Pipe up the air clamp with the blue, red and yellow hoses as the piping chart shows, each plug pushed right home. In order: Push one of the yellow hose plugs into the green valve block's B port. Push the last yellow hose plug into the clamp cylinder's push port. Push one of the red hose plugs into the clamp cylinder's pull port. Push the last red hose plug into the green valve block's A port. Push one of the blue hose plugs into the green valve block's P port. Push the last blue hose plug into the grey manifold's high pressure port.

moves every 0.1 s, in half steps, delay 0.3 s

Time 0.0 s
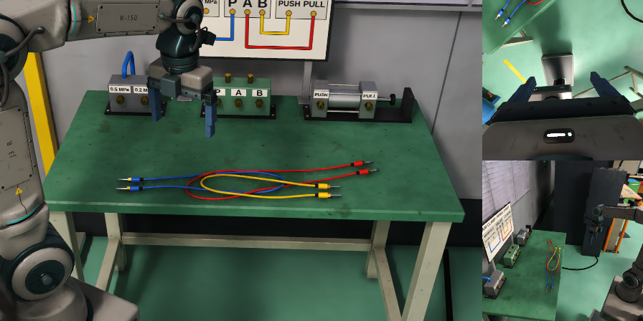C536 R476659498500600501589500454110e416588434

hold
B501500497
B505500490
B510500478
B516500466
R502500501 B520499456
R503500499 B525499447
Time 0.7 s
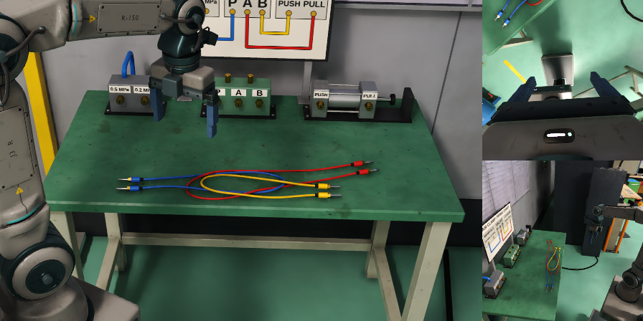C536 R478659498500600501588500453110e416588435

B528498439
B532498433
B535498427
B537497423
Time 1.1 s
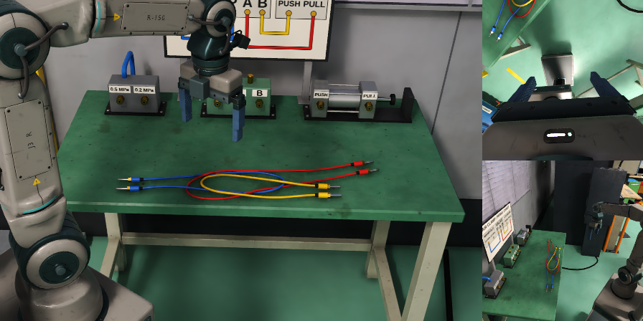C536 R492659496501600501581500441110e422588441

B538497418
B539497417
R501500498 B539497419
B539497419
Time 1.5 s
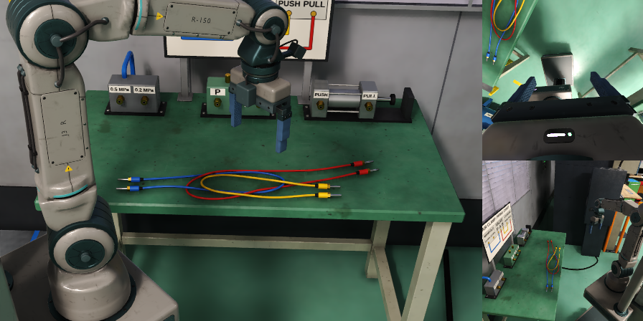C536 R518659487501600501564500423110e438588451

B537497422
B535497426
B532497432
B530498440
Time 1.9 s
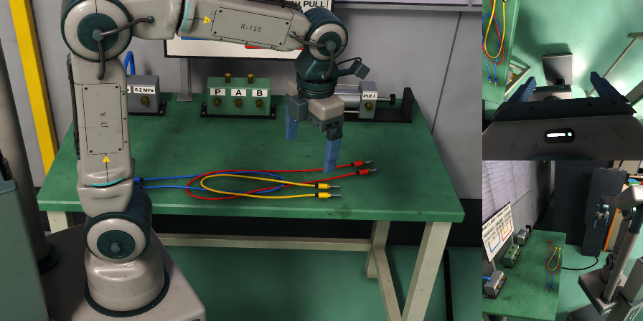C536 R541659473501600500544500410110e454588457

R500500500 B526498449
B521499457
B516499465
B512499476
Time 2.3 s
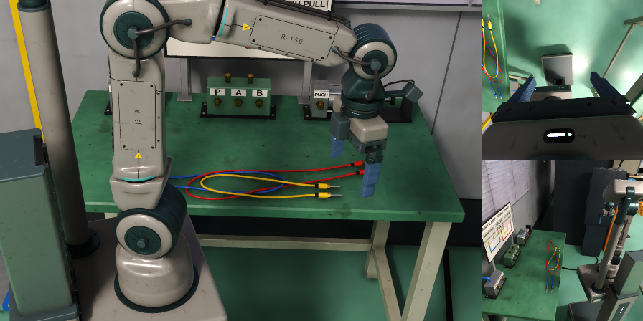C536 R554659460501600500528500404110e464588459

R499500502 B507499486
B502499496
B501499505
R497498501 B504499513
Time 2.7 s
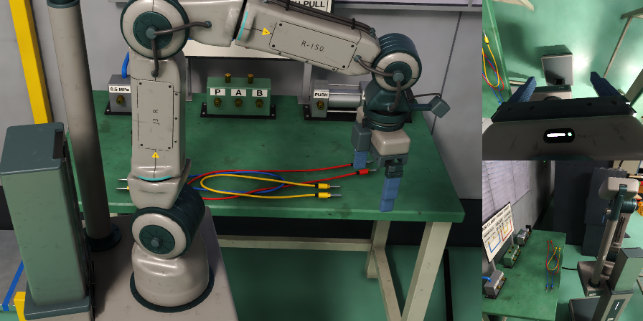C536 R561659452501600500519500402110e473588459

B507499523
B510500532
B512500540
B514500546
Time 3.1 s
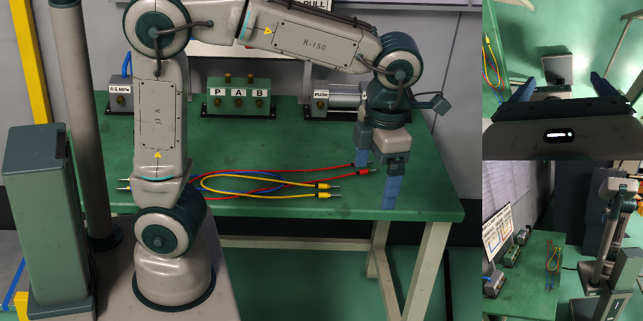C536 R561659454501600500521500402110e473588459

B516500553
R499500502 B519500561
B521501568
R501500503 B522501575
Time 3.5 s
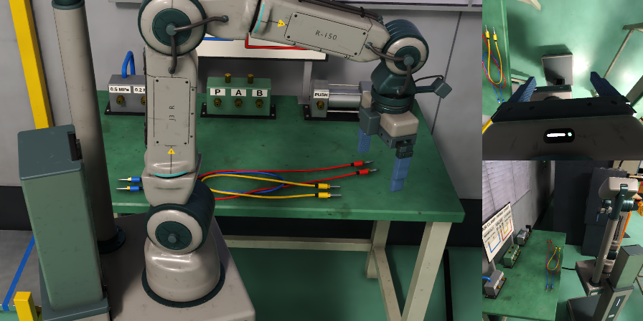C536 R566659467501600500532500405110e477588462

B523501580
B525502584
B526502588
B527502591
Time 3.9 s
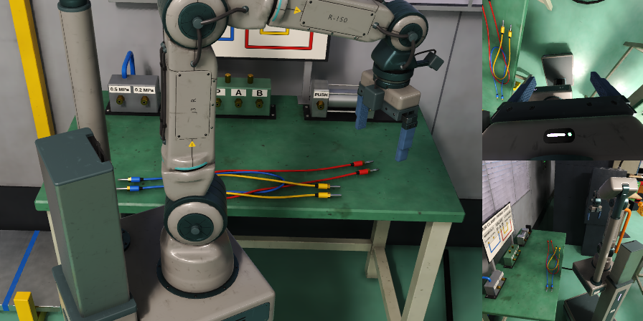C536 R570659490501600501549500413110e484588468

B528502591
B528503593
B528503594
B528503593
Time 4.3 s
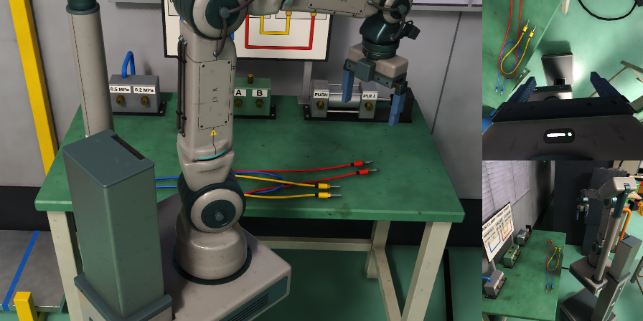C536 R569659519501600501568500427110e490588477

B528503590
B527503588
B526503584
B525503580
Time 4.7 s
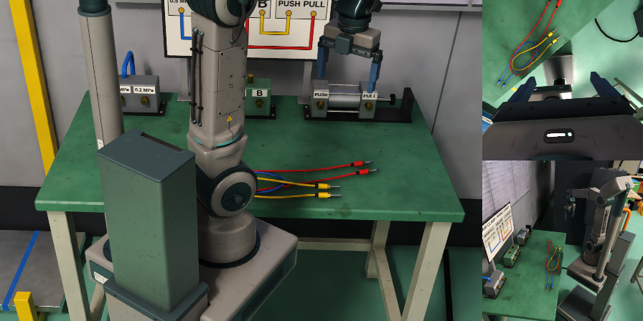C536 R560659549500600501584500446110e495588488

B524503575
B522503569
B521502563
B519502556
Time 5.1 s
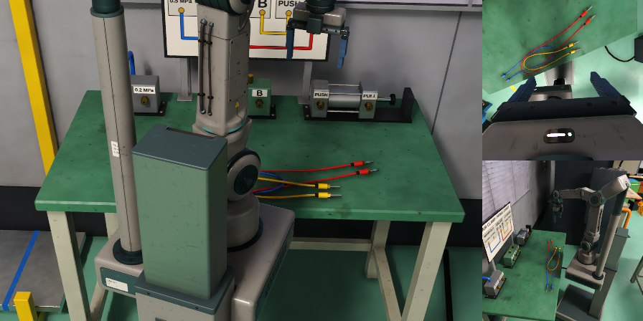C536 R545659574500600501595500468110e496588500

B517502550
B514502544
R501500498 B512502537
B509502529
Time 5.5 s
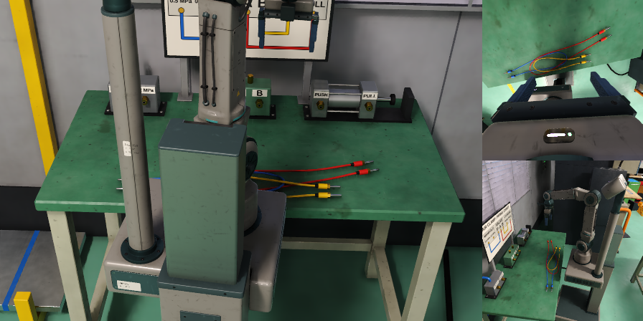C536 R530659591500600501599500486110e495588509

B507501522
B505501514
R503500499 B502501507
hold
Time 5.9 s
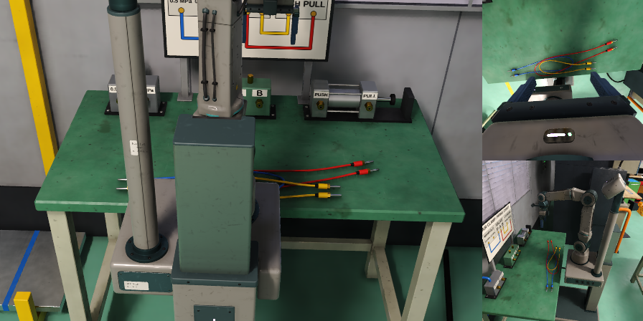C536 R519659599500600501600500497110e493588515

hold
hold
hold
R508512496500508500495 B500500500
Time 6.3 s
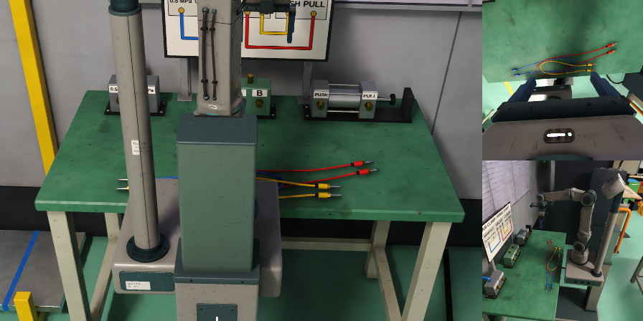C536 R519659600500600501600500498110e493588516

R517526489500516500485
R526542482500526500500
R536556477500536500485
R547574471500546500500
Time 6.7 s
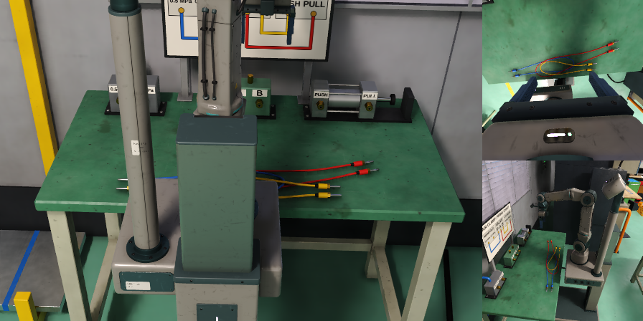C536 R520661599500600501600500494095e493588516

R554588464500554500484
R559596462500558500500
R560596460500560500484
R561596461500562500500
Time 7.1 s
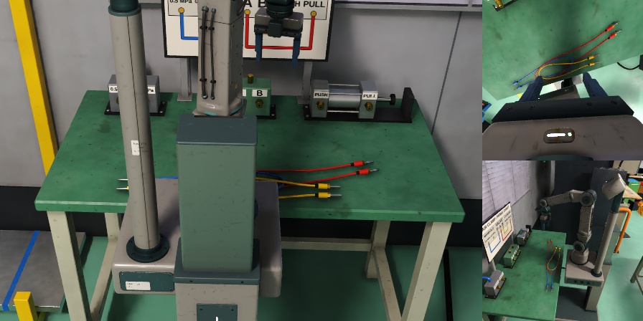C536 R528674594500600501594500467066e494588516

R560598460498562499488
R557598461498560499500
R556598465501558498494
R551596466501558498500
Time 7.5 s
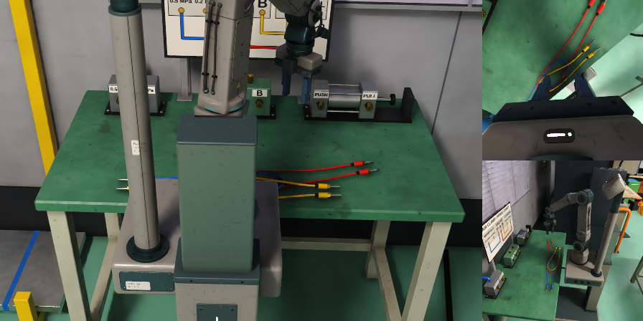C536 R541695586500600500570501429036e499589522

R546592468500556500500
R541584475500548500500
R534574478501542498500
R525560484501534498500
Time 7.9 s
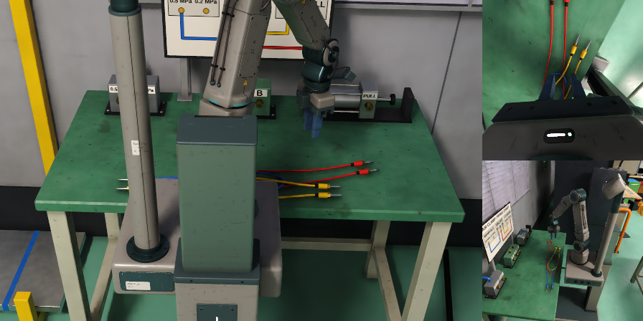C536 R553718577500600500529500404030e513593536

R519546488501528498503
R516532491500520500500
R511522493500512500496
hold
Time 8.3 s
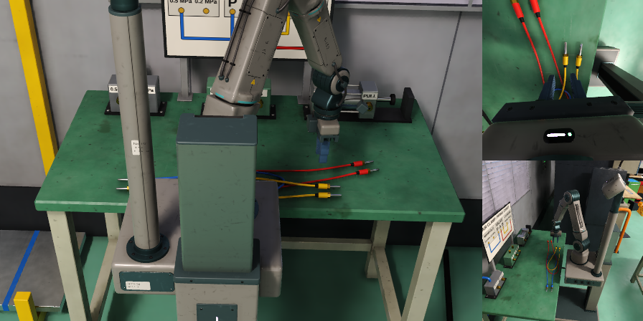C536 R559732573500600500503500400033e523598545

hold
hold
R500500500
hold
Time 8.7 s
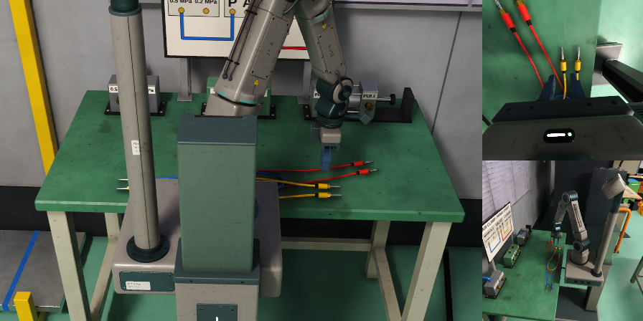C536 R561735573500600500498500400029e525599547

hold
R503518499
R505538498
R508554496
R508560496
R505556498
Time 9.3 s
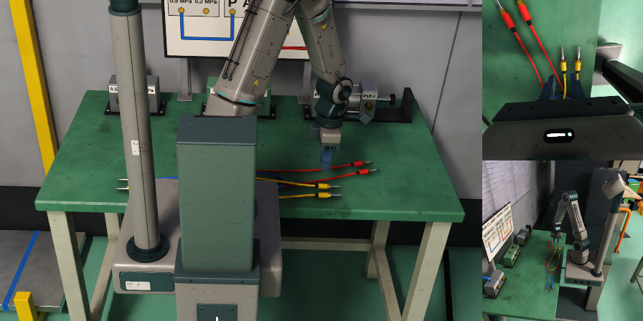C536 R561736572500600500498500400029e526600547

R502546501
R500534500
R498522499
R500512500
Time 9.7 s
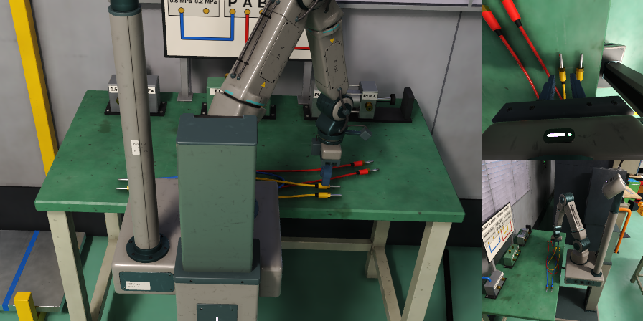C536 R562748572500600500498500400029e535607554

hold
hold
R498498499500500500471
hold
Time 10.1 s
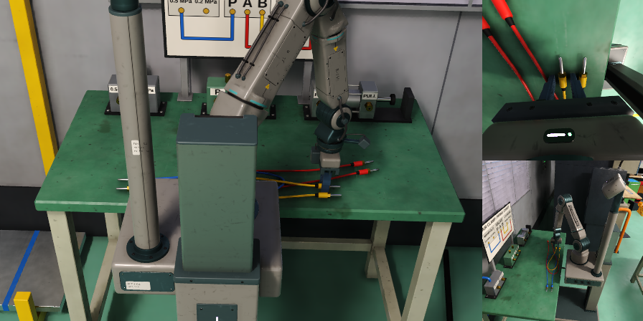C536 R562753572500600500498500400029e539611556

R500500500
hold
hold
hold
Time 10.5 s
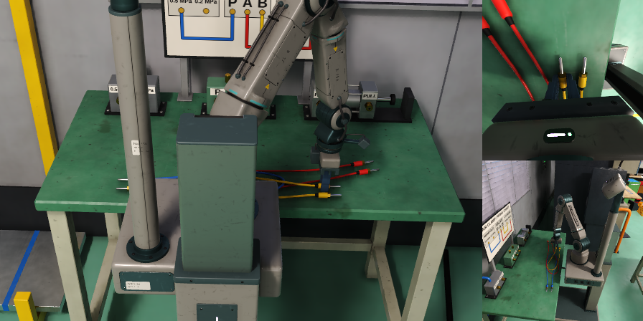C536 R562753572500600500498500400015e539611556

hold
R500480500500498500500
R499460504500496500500
R495440513500484500500
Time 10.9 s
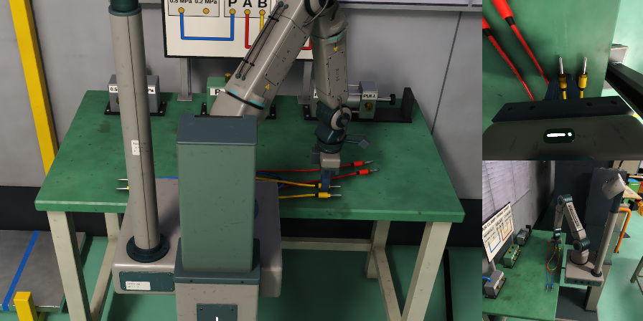C536 R562753572500600500498500400014e539611556

R491428524500470500500
R487414534500458500500e444454456
R485406539498452499500e443458451
R483404545498448499500
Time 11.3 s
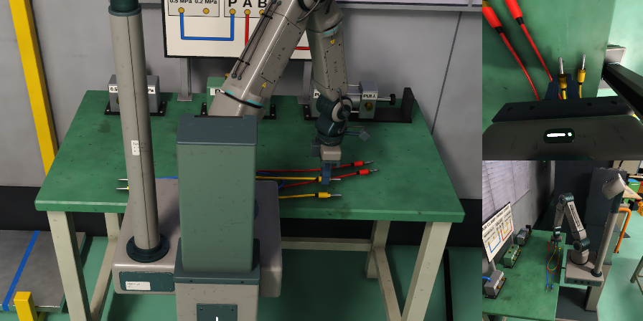C536 R562744574500600500506500400014e531604551

R479410556500444500500
R475428572500442500500
R470450587500440500500
R464474602499440502500
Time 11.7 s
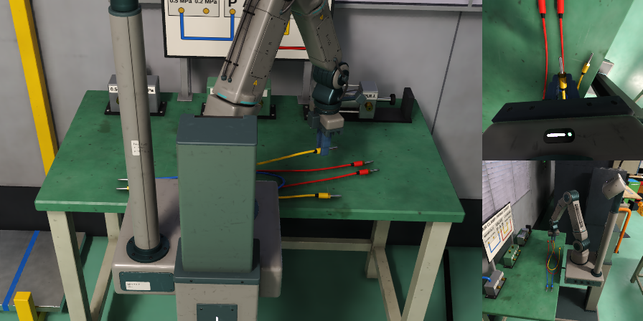C536 R559727581501600500536500407014e521597544

R460490609501442503500
R459500611502444501500
R460504609502446501500
R463506599500448500500
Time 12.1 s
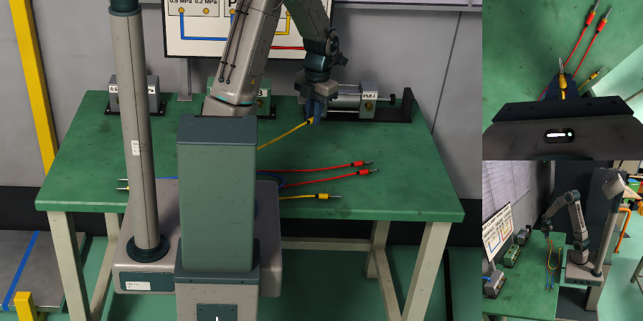C536 R551715602500600500576500435014e518597547

R469510589500454500500
R474512576503462499500
R476512564502468501500
R481510551502472501500
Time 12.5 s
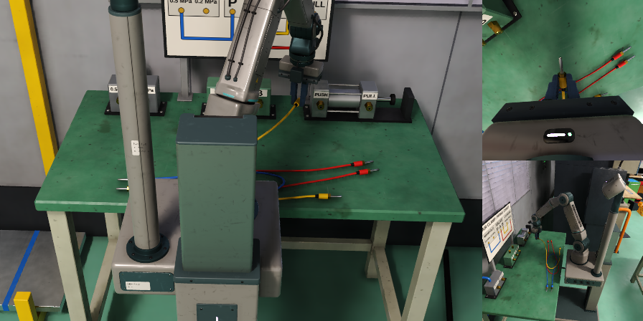C536 R544716621500600500593500464014e520602556

R485510541502478501500
R490508528500484500500
R493504519500490500500
R497502509
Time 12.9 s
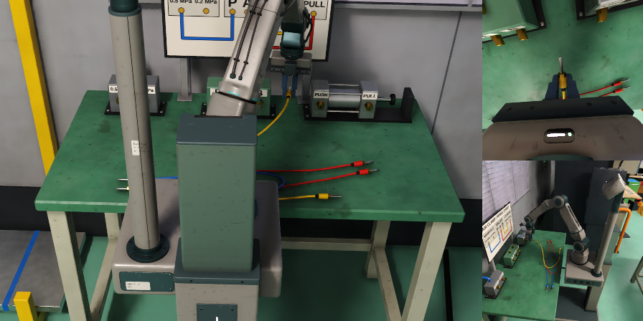C536 R539718636500600501600500491014e522609566

R499500504
hold
hold
hold
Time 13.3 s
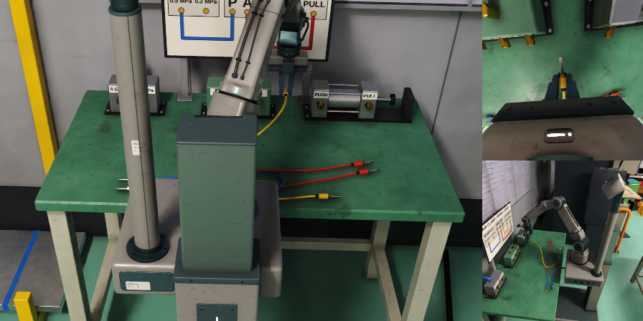C536 R538719640500600501600500497014e523610568

R489512500
R476528502
R460546504
R451556505
R445562505
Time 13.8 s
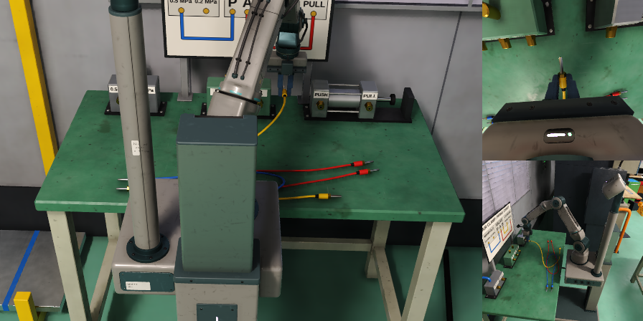C536 R535722640500600501600500497014e522611570

R447560506501498498500
R454552509
R464540510
R480522514
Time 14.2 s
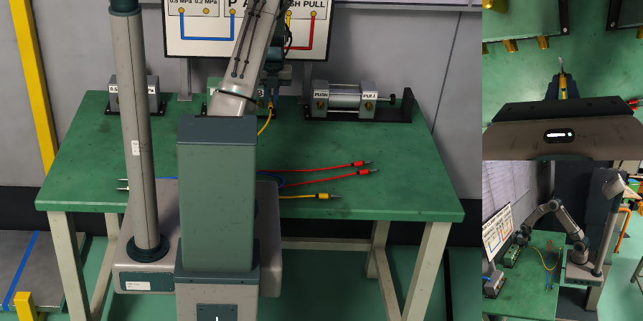C536 R526733641500600501600500497014e519614575

R493510519
R499502519
R500500517
R501500515
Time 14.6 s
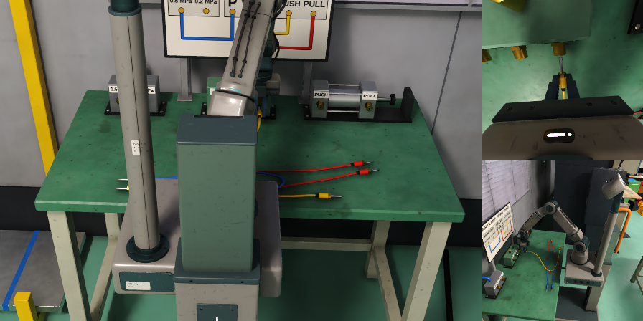C536 R519740644501600501600500498014e516619580

Re510504502
hold
hold
R501500509
